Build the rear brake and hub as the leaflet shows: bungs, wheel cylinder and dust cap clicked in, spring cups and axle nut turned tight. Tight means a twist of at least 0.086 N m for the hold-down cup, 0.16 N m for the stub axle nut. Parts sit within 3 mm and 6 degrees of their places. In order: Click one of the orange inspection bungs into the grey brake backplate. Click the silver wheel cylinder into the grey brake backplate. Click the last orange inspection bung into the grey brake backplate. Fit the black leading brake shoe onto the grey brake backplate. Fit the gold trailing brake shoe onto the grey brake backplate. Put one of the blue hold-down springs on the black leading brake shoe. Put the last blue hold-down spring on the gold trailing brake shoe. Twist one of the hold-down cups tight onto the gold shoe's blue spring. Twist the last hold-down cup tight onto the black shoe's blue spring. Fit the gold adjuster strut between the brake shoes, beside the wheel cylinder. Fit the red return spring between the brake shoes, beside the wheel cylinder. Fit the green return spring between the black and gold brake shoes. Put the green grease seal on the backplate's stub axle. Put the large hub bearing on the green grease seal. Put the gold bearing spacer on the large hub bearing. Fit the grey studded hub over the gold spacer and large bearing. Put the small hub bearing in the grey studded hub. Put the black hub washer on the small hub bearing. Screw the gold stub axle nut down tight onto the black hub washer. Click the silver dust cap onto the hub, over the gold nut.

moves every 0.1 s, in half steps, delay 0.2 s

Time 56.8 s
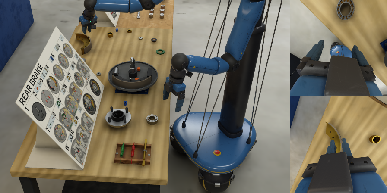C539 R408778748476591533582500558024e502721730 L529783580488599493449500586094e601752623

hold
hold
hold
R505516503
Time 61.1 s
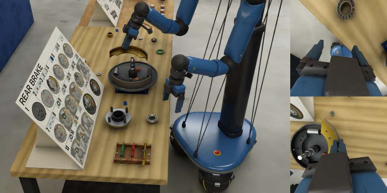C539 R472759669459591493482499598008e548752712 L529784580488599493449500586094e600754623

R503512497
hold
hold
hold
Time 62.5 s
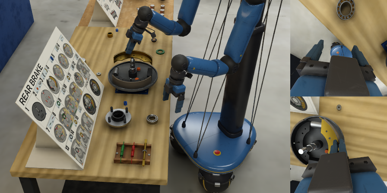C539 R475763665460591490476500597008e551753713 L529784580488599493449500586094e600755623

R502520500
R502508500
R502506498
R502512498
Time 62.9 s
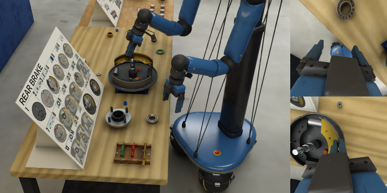C539 R475767665461591489473500596008e552753715 L529784580488599493449500586094e600755623

R502508500
hold
hold
R502512500500502500500
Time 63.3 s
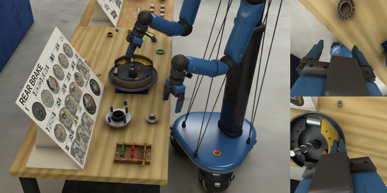C539 R475769665461591489473500596008e553754715 L529784580488599493449500586094e600755623

R502526500500504500500
R502522500
R500512500
R502508502
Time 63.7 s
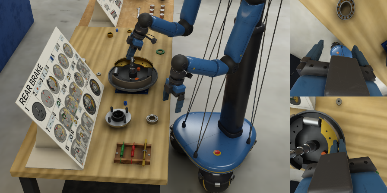C539 R475773665461591490475500597008e554754716 L529784580488599493449500586094e600755623

R502506502
R502502500
hold
hold
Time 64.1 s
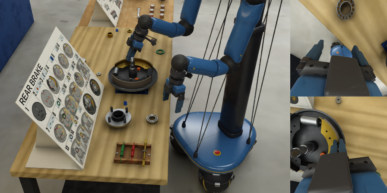C539 R475775665461591490475500597008e555754717 L529784580488599493449500586094e600754623

R500500500500500500510
R500498500500500500509
hold
hold
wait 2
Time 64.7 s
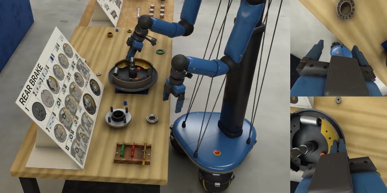C539 R475775665461592490475500597015e555754717 L529784580488599493449500586094e600755623

hold
hold
R500472500 L484484507500514500460
R501448506 L462470512500532500460
R499458541502496490500 L438472519500552502460
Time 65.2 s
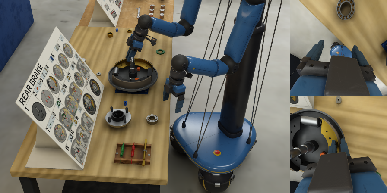C539 R475774665461592490475500597017e555754717 L529784580488599493450500587094e600755623

R495488577507490479500 L418480527500566502500
R493524595508488473500 L407486530500574502460
R495550595508490473500 L407488532500578502460
R498560580507492479500 L407488532500580502472
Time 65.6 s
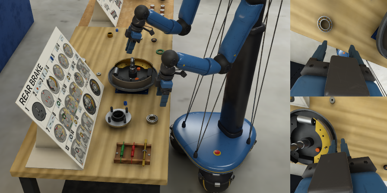C539 R475768676470595491471500596017e551754717 L514778585485599498490500600065e591751619

R499556559505494485500 L407488530502580502500
R500544537504496491500 L411488529502578502500
R499532520503498495500 L414488528502576502500
R500518508 L422492526502568502500
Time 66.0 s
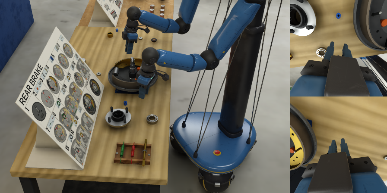C539 R474780692485599494465501594017e551754722 L493776592486599508549500587030e575743616

L434498522502558502500
R502500500 L449504517500546502500
L465510510500532502500
L481512504500518502500
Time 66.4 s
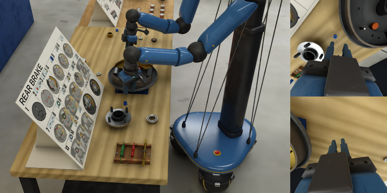C539 R474784694487599495465500594017e552755723 L477775597491598515584499554030e559730614

L491510502
hold
L500502500500500500500
hold
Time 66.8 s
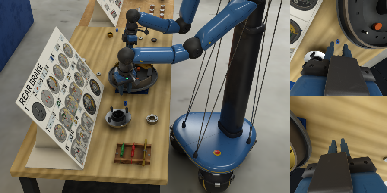C539 R474784694487599495465500594017e552755723 L473778598492598516590500543030e554725613

hold
hold
L500522498
L500544498
L500556498
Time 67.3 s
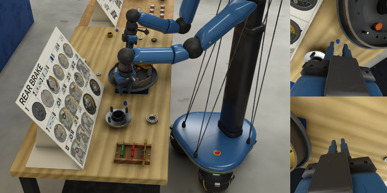C539 R474784694487599495465500594017e552755723 L473778598493598516590500543030e554725613

L500558498
L500550498
L500536500
L500518500
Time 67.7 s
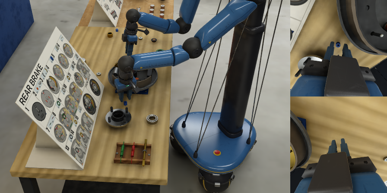C539 R474784694487599495465500594017e552755723 L473789598493598516590500543030e553724613

L502506500
hold
hold
L500500500500500500470
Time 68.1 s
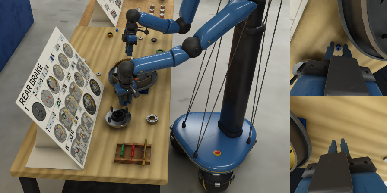C539 R474784694487599495465500594017e552755723 L473794598493598516590500543030e553724613

hold
hold
hold
hold
hold
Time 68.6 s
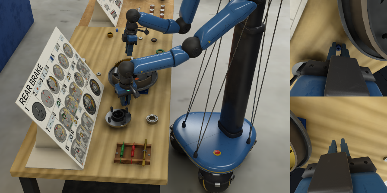C539 R474784694487599495465500594017e552755723 L473795598493598516590500543016e553724613

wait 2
R500496500 L500494500
R500484500e498484500 L500482500e502486500
R500466500e498466500 L502466500e502470500
R500452500e498458500 L502454500e502460500
R502448500e496458499 L502450500e502462500
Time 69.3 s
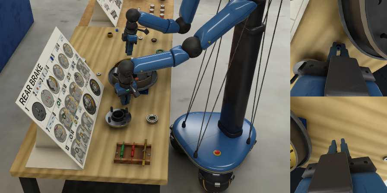C539 R474782694487599495465500594017e552753723 L473793598493598516590500543016e553723613

R502454500e498460500 L500452500e502462500
R500460500e500460500 L500460500e500462500
R500464500e500460500 L500464500e500460500
R500466500e502460500 L500466500e500460500
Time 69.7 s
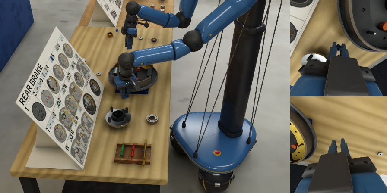C539 R474772694487599495465500594017e551744723 L473782598492598516590500543016e553714613

R502476502e504462501 L500474500e498460500
R502490502
R500498500
hold
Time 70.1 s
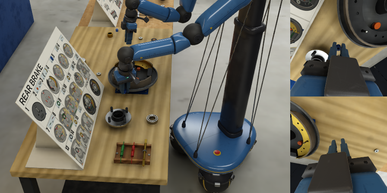C539 R474765694487599495465500594017e551736723 L473775598493598516590500543016e553705613

hold
hold
L505480513500508500500
L512460529500520500500
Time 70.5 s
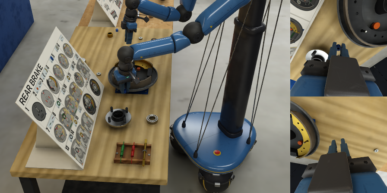C539 R474765694487599495465500594017e552735723 L473775598493598516590500543016e553705613

L519456553500536500500
L523464569500550500500
L525478571500550500500
L521492562500544498500
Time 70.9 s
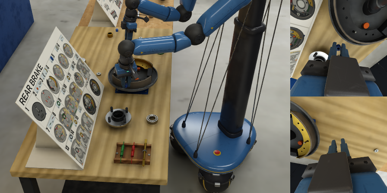C539 R474765694487599495465500594017e552735723 L475769604495598516596500529016e555709616

L515504544500532498500
L508510526502520500500
L506512512502510500500
L503510503
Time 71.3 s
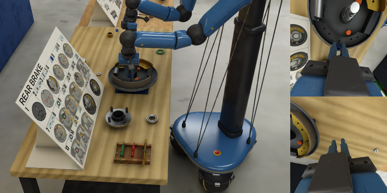C539 R474765694487599495465500594017e552735723 L480766617500599517600500497016e558713622

hold
L500502500
hold
hold
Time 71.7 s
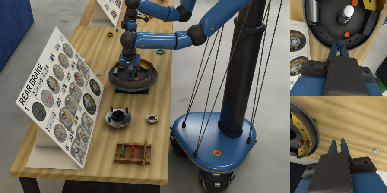C539 R474765694487599495465500594017e552735723 L480769619501598518600500493016e558713623

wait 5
L502500500
L502502500
L502508498
L500514498
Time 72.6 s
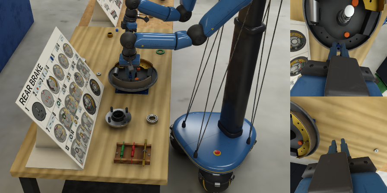C539 R474765694487599495465500594017e552735723 L480769619501598518600500493016e558713623

L500510500
hold
hold
hold
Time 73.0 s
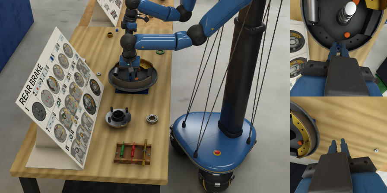C539 R474765694487599495465500594017e552735723 L480771618501598518600500493016e558713623

L500512500
L500526500
L500524500
L500514500
L502506500
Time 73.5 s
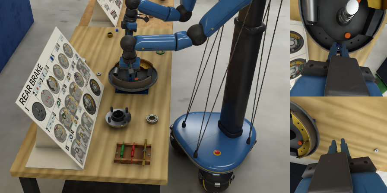C539 R474765694487599495465500594017e552735723 L480774618501598518600500493016e558713623

L502502500
hold
hold
L500500500500500500510
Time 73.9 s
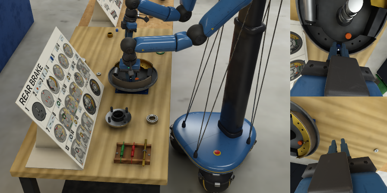C539 R474765694487599495465500594017e552735723 L480776618501598517600500493016e558713623

L500498500500500500509
hold
hold
hold
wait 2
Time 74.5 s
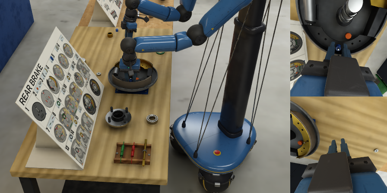C539 R474765694487599495465500594017e552735723 L480776618501598517600500493025e558713623

hold
R495490523500498500513 L500466500
R487484550 L505436495
R480498581500498500500 L524440475498498500500
R473516609500498502500 L546462449496494499500
R468526622500496502500 L566484425496492499500
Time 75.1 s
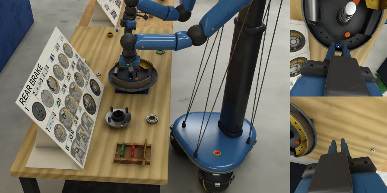C539 R473763699487599495464500593024e551735724 L481768618500598517600501493025e559714623

R465528625 L578498409494492499500
R465528627502498502500 L584506402494490499500
R465530627502496502500 L584508400494490499500
R465530627502496502500 L584508402494490499500
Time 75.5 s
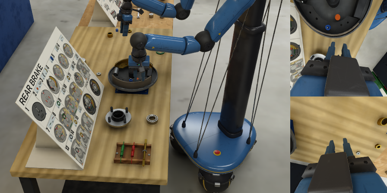C539 R466768724486599493462501592030e549735731 L494764603500599514600501498025e569721618

R465528627502496502500 L583506404492490498500
R465528627 L583506404492490498500
R468528624502498502500 L583506404494492499500
R471526610502498502500 L584506402492492498500
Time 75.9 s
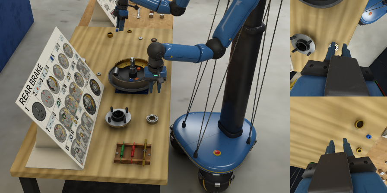C539 R458774752485599493459501591030e543733738 L512765581499600509600501506025e580726613

R475524593502498502500 L581506404492490498500
R481526565 L578506409494490499500
R487528540 L573506414494492499500
R493522521502498500500 L561510428494494499500
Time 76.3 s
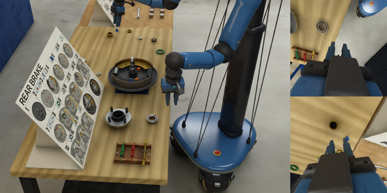C539 R452781776484598492457500590030e534728748 L530766561499600505599501513025e589729608

R498512508 L550514444494494499500
R500506502 L533518462
R500502500 L519520478498498500500
L508514490
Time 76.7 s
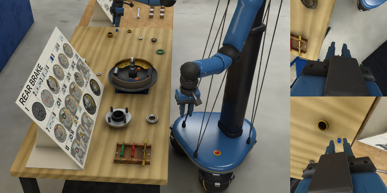C539 R450785782484598493456500590030e532726751 L543769545499600501598501518025e594729603

hold
hold
hold
hold
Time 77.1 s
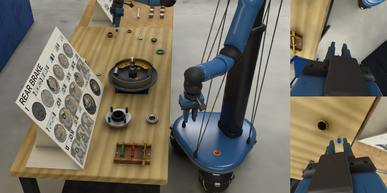C539 R450786782484598493456500590030e532726751 L546772542499600500598501519025e595729603

R502518500
R504538501
R503542503
R500534502
R500520500
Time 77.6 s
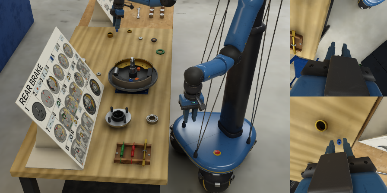C539 R451790782484599493456500590030e532726751 L546772542499600500598501519025e595729603

hold
L500500500
R500498500
R500498500498500500470
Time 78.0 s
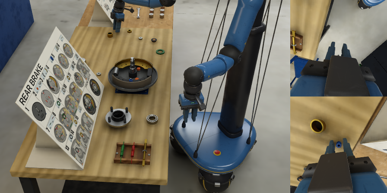C539 R451795782484598493456500590030e531726752 L546772542499600500598501519025e595729603

hold
hold
hold
hold
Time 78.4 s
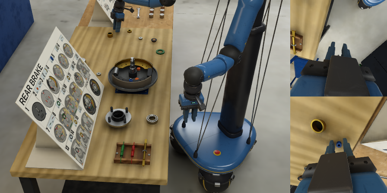C539 R451794782484598492456500590030e531725752 L546772542499600500598501519025e595729603

hold
hold
hold
R500488500
R501474494
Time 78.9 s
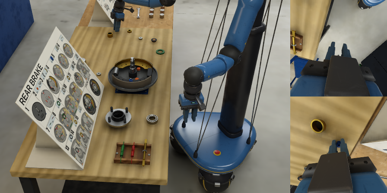C539 R451794782484598492456500590015e531725752 L546772542499600500598501519025e595729603

R510460465500492500500
R520452431500482500500
R527458397500474500500
R532468376500470500500
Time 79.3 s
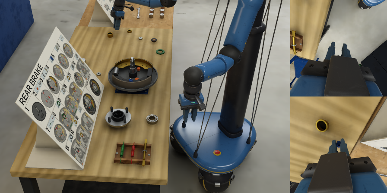C539 R452789779484598492454500589015e533727750 L546772542499600500598501519025e595729603

R536474369500468500500
R536474369498468500500
R536474369498468500500
R536474369498468498500
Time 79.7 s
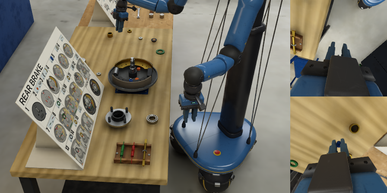C539 R458781754486598490437499577015e543733739 L546772542499600500598501519025e595729603

R536476369498466498500
R534474368498466500500
R536474369498468500500
R536474369498468500500
